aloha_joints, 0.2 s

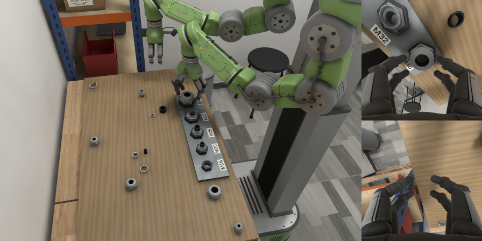R joints 21 -28 85 52 125 141 25, 439 -338 97, 0 0 -100, 19 98 0, 37, tips 19 -26 147, 18 27 146, -18 26 146, -18 -26 147. L joints -51 -11 58 64 59 -146 -107, 339 -126 64, -1 1 -100, 80 -60 -1, 61, tips 19 39 147, 18 -39 147, -18 -36 146, -18 36 146. Torso joints 774. Base. Camera 547 740 832, -14 -68 -72, -98 19 1
[-0.897, -0.184, 1.011, 1.120, 1.029, -2.554, -1.867, 0.49, 0.019, 0.039, 0.147, 0.018, -0.039, 0.147, -0.018, -0.036, 0.146, -0.018, 0.036, 0.146, 0.369, -0.480, 1.488, 0.906, 2.180, 2.462, 0.436, 0.29, 0.019, -0.026, 0.147, 0.018, 0.027, 0.146, -0.018, 0.026, 0.146, -0.018, -0.026, 0.147, 0.774, 0.000, 0.000, 0.000]

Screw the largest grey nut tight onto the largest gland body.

[-0.889, -0.197, 1.091, 1.018, 0.960, -2.469, -1.437, 0.48, 0.019, 0.039, 0.146, 0.018, -0.038, 0.147, -0.018, -0.037, 0.146, -0.018, 0.037, 0.146, 0.369, -0.481, 1.488, 0.906, 2.180, 2.462, 0.436, 0.29, 0.019, -0.026, 0.146, 0.018, 0.027, 0.146, -0.018, 0.026, 0.146, -0.018, -0.027, 0.147, 0.774, 0.000, 0.000, 0.000]
